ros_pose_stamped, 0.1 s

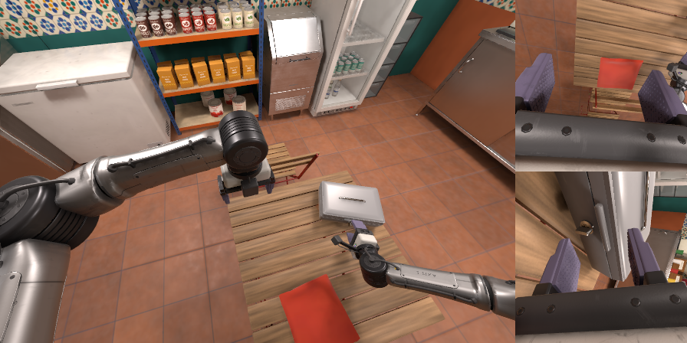R 339 -440 85, 79 -35 -51, 46 -22 86, 54. L 446 -51 407, 0 0 -100, 0 -100 0, 94. Base. Camera 229 -19 806, 54 -15 -83, -26 -96 0
right_pose: {position: {x: 0.3389, y: -0.4405, z: 0.0851}, orientation: {x: 0.731, y: 0.468, z: 0.271, w: 0.416}}
right_gripper: {position: 0.0540}
left_pose: {position: {x: 0.4456, y: -0.0514, z: 0.4072}, orientation: {x: -1.000, y: 0.000, z: 0.000, w: 0.000}}
left_gripper: {position: 0.0940}
base: {forward: 0.0000, left: 0.0000, turn_left: 0.000}

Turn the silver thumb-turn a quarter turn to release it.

right_pose: {position: {x: 0.3386, y: -0.4386, z: 0.0826}, orientation: {x: 0.727, y: 0.472, z: 0.272, w: 0.419}}
left_pose: {position: {x: 0.4458, y: -0.0517, z: 0.4072}, orientation: {x: -1.000, y: 0.000, z: 0.000, w: 0.000}}
